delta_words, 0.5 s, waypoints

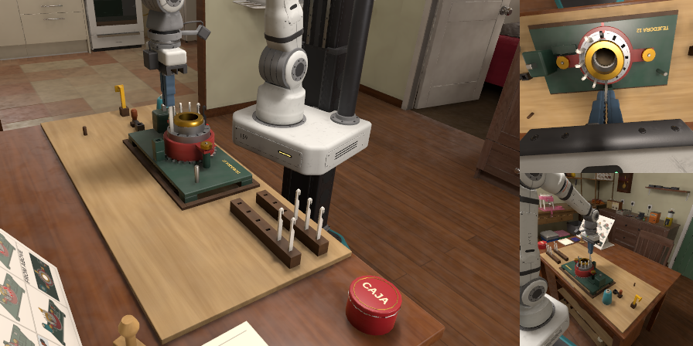R -189 343 918, 0 100 0, 56 0 -83, 3. Camera 527, 3 49 87, 100 -5 0

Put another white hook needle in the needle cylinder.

R down 40 tipaway 0 close 3
